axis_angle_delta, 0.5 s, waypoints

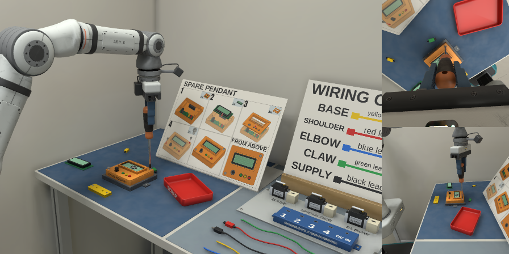R 625 -55 203, 0 0 -100, -64 -77 0, 31. Camera -247 -787 566, 79 52 -32, 56 -83 2

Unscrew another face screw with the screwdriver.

position: 0.1 0.0 0.6; rotation: 0.00 0.01 1.00 5.5; gripper: 2.2
